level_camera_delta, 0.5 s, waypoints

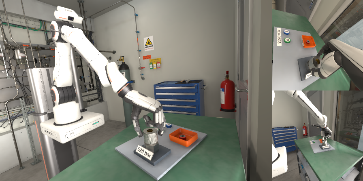R 34 257 526, 1 100 -1, 100 -1 -6, 39, tips 21 24 176, 22 108 178, 9 62 105, -14 57 94, -30 56 85. Base. Camera 364, -1 14 99, 99 10 0

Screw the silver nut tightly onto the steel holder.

R500501501500396501499t500500500i500500500m500500500r500500500l500500500 B500500500
